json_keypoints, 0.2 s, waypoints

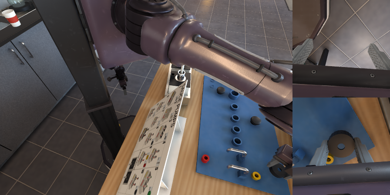R 451 -563 836, 0 0 -100, 38 -93 0, 49. L 60 329 544, 0 0 -100, 0 100 0, 110. Base. Camera -48 -532 1478, 20 59 -78, 93 -36 -3
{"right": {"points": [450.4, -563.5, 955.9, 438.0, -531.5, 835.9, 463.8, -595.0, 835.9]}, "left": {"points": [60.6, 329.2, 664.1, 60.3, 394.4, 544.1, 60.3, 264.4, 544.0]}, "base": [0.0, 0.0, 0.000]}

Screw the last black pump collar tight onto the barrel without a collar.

{"right": {"points": [443.6, -537.5, 992.0, 429.9, -511.3, 872.0, 457.9, -563.2, 872.0]}, "left": {"points": [60.3, 329.5, 664.0, 60.2, 394.5, 544.0, 60.2, 264.5, 544.0]}, "base": [0.1, 0.2, 0.000]}
